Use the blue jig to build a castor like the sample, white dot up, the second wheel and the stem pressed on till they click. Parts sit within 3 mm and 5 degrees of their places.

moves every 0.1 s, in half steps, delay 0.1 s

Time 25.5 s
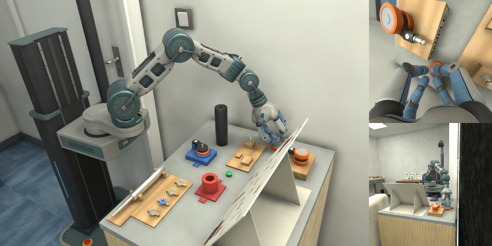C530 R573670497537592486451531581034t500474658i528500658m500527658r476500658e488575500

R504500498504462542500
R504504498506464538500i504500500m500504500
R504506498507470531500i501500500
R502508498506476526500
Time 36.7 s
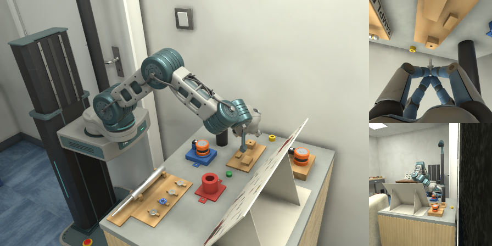C530 R541649493528566570437458565005t500485655i515500655m500509653r491500652e471571459

R437458446452480484500
R427474449448478485500
R421486453444474485500
R418498464443470489500
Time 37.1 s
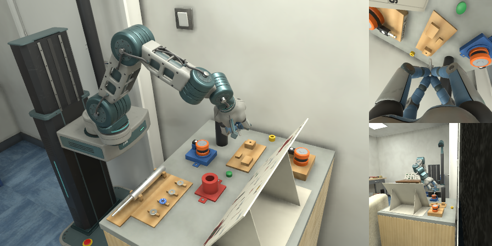C530 R527643482528584546423491563005t500485655i515500655m500509653r491500652e450556466

R419508474441470492500
R418516486441468496500
R419520496442468498500
R425528509444468501500
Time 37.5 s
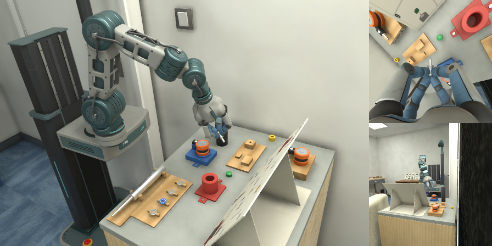C530 R509646477526596514411518542005t500485655i515500655m500509653r491500652e431548477

R429532519446470503500
R446528519454476504500e473498513
R460520518466482505500e492500503
R469518517474486506500e506500503
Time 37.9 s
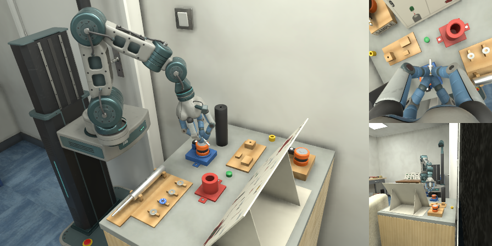C530 R497652480524596487405526518005t500485655i515500655m500509653r491500652e423547481

R478516520478488504500
R474520523476488506500
R469524529473484507500
R465528537469482509500e538508539
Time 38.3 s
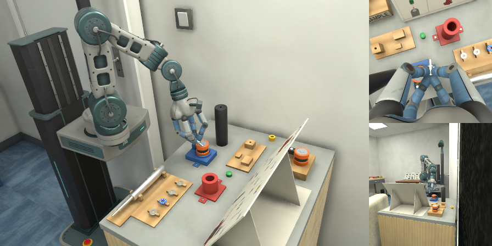C530 R491656484522594473403524504005t500485655i515500655m500509653r491500652e427548484

R462532546465480511500
R459538554461480514500
R466540566457478516500t500524484i461500468m500468473
R468540567458478518500
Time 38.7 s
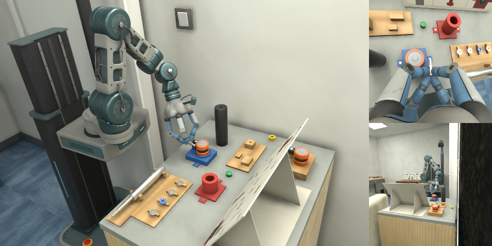C530 R483664495520584450402513483005t500485655i515500655m500509653r491500652e439551502

R472538565460480520500
R483534558464484520500
R493528549468486519500
R503520530471488517500
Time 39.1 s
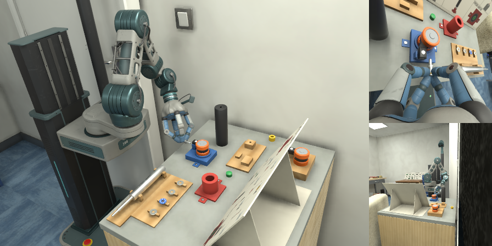C530 R479670507517570431405493469005t500485655i515500655m500509653r491500652e448561531

R509514515477492514500
R507508505489496507500
R502502502498498502500
hold
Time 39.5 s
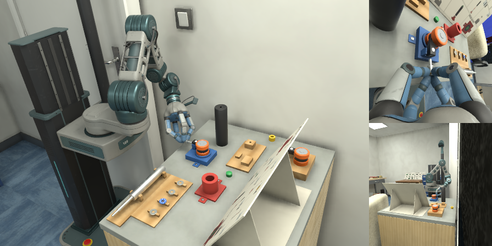C530 R480672509516563424407484467005t500485655i515500655m500509653r491500652e452566540

hold
hold
R502498498
R504494496500498498500
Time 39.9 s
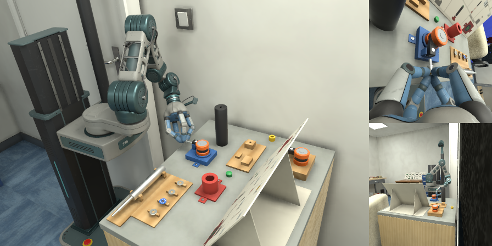C530 R480672509516564425407484467005t500485655i515500655m500509653r491500652e452566540

R506494495
R504496498
R504500498
R504500498
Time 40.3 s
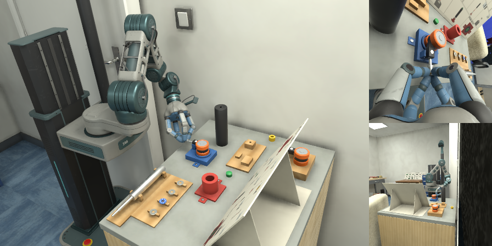C530 R481671508517564425407485466005t500485655i515500655m500509653r491500652e452565539

R506500497
R506500497
R506500495
R506500495
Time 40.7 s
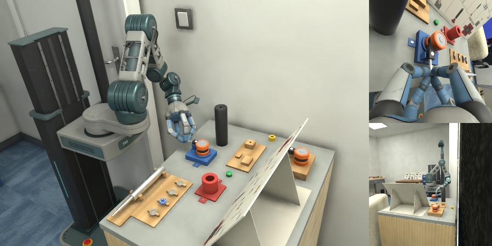C530 R482671507517564425407485466005t500485655i515500655m500509653r491500652e452566539

R507500493
R509500493
R509500493t500524485i461499467
R507500493
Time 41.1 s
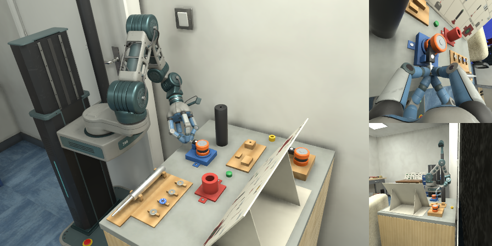C530 R484671506517564425407485466005t500485655i515500655m500509653r491500652e454566539

R507500493
R507500493
R506500495
hold
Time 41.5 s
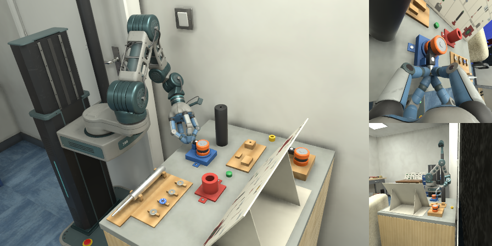C530 R486671505517564425407484466005t500485655i515500655m500509653r491500652e455566539

R498500500
hold
hold
R500500498
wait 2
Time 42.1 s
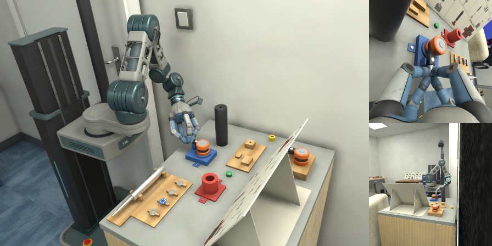C530 R485671506517564425407485466005t500485655i515500655m500509653r491500652e454566539

R498500500
R494500501t500519489i468499477m500474481r525500481
R494500503t500507497i488500494m500491495r509500495
R496498502t500499500i501500500m500501500r499500500
Rt500497500i503500500m500503500r497500500
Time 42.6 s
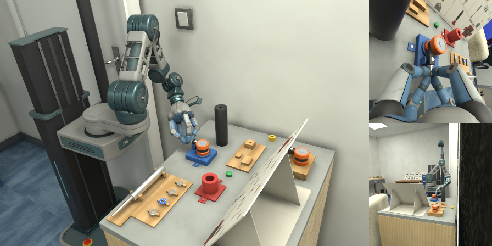C530 R485671506517563425407485466008t500484656i517500656m500510654r490500653e454566539

R498498500t500501499i499500499m500499499r501500499
R495496507t500500499i500500499m500500499r500500499
R489490515t500495500i505500500m500507501r494500501
R482478526t500480501i519500501m500521503r479500503
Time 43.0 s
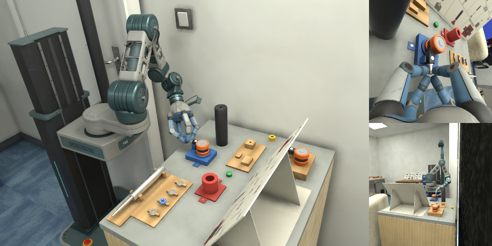C530 R483670507517564425407485466014t500481656i519500655m500514654r487500653e453565539

R479468530m500521503r478500503
R478456524t500489501m500517502r483500503
R477446516i505500501r491500502
R479442510r495500501
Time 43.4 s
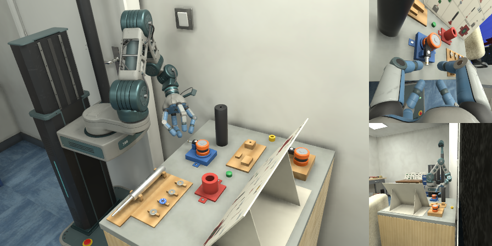C530 R479661513517564425407485466053t500463657i536500657m500535657r465500657e448559535

R481444510t500499500
R485454507i501500500
R488466505m500501501
R494482503
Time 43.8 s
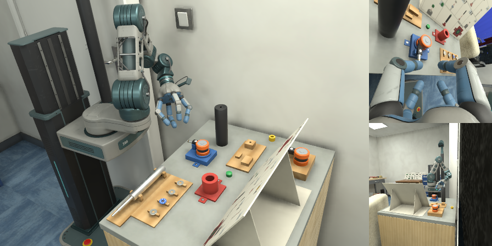C530 R475651514517564425407485466055t500462657i537500657m500537657r463500657e445554529

hold
hold
hold
hold
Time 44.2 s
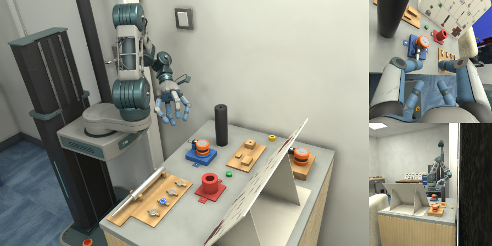C530 R475650515517564425407485466056t500462657i538500657m500537658r463500657e444554529

hold
hold
hold
hold
